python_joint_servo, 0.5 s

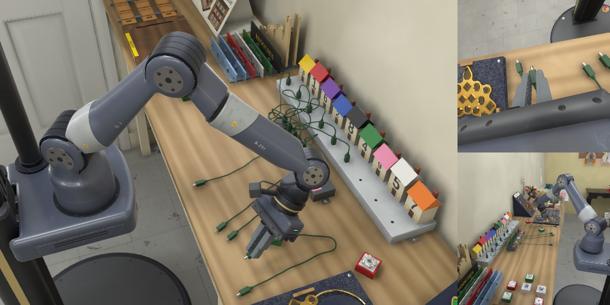R joints 33 52 71 -25 84 -33, 382 -322 928, -57 -14 -81, -17 98 -5, 11. Torso joints 511. Base. Camera 117 -913 1848, 24 68 -70, 94 -33 0
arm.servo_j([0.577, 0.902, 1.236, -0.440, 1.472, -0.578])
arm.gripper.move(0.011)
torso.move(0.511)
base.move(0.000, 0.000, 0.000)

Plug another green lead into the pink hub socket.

arm.servo_j([0.546, 0.766, 1.214, -0.238, 1.320, -0.563])
arm.gripper.move(0.000)
